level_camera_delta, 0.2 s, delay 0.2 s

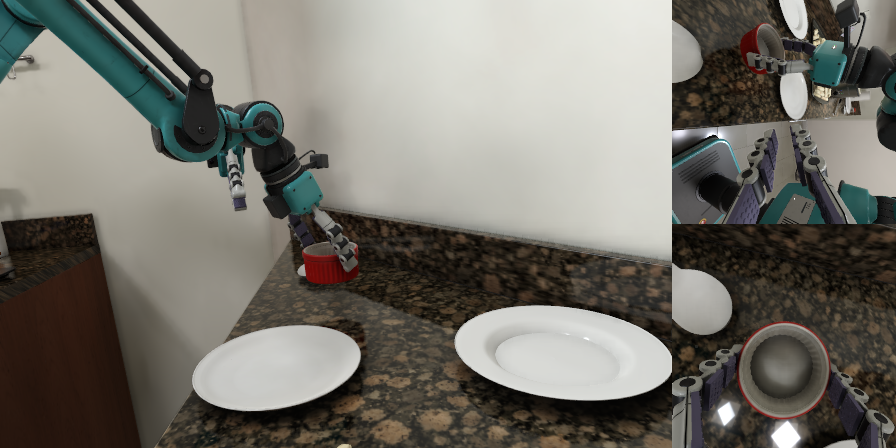R -31 231 791, 34 91 25, 59 0 -81, 92. L -196 127 896, 22 54 -81, 15 -84 -52, 18. Camera 1230, -2 22 98, 100 10 0

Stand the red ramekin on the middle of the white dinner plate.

R560499443500513500484 L509520469
